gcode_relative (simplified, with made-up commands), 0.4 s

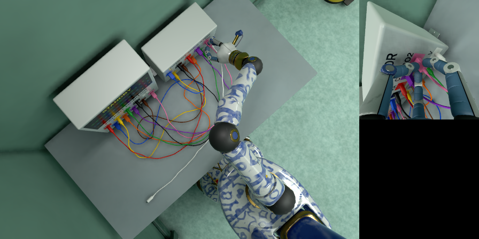R 676 -246 123, 78 5 -62, -62 4 -78, 13, tips 0 -8 142, 17 7 145, -16 7 145. Base. Camera 453 125 1274, 6 -5 -100, -66 -75 0

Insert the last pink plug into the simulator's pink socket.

G91 G1 X-35.4 Y7.3 Z7.3 A0.0 B0.0 C1.1 S18.7
M100 (thumb) 0.0 -4.5 1.0
M100 (index) 2.7 2.4 -0.3
M100 (middle) -1.6 1.0 -0.1
